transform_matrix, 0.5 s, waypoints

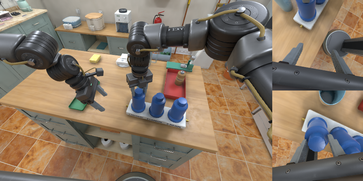R 519 26 176, 0 0 -100, 44 -90 0, 52. L 428 183 202, 5 -42 -91, -99 -13 0, 74. Base. Head 5 49. Camera 128 7 636, 65 6 -75, 9 -100 0
right matrix: 0.900 0.436 0.002 0.519 0.436 -0.900 0.002 0.026 0.003 -0.001 -1.000 0.176; gripper: 0.052
left matrix: 0.116 -0.992 0.053 0.428 -0.899 -0.127 -0.420 0.183 0.423 0.001 -0.906 0.202; gripper: 0.074
base: 0.000 0.000 0.000
head: 0.086 0.853

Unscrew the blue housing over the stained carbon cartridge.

right matrix: 0.072 0.997 -0.004 0.519 0.997 -0.072 -0.002 0.026 -0.003 -0.004 -1.000 0.176
left matrix: 0.118 -0.992 0.052 0.428 -0.899 -0.129 -0.420 0.183 0.423 0.002 -0.906 0.202
